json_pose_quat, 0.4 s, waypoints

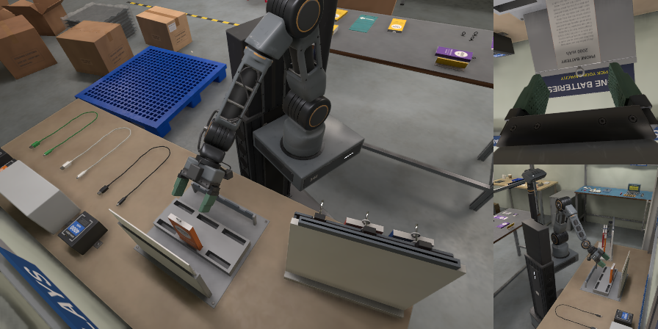R 115 -449 188, 30 -76 -58, 93 37 0, 86. Base. Camera 545 -506 786, -56 31 -77, 56 83 -7
{"arm": {"position": [0.115, -0.449, 0.188], "rotation": [0.382, 0.499, 0.734, -0.257], "gripper": 0.086}, "base": [0.000, 0.000, 0.000]}

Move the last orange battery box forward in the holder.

{"arm": {"position": [0.137, -0.499, 0.159], "rotation": [0.382, 0.498, 0.735, -0.257]}, "base": [0.000, 0.000, -0.001]}
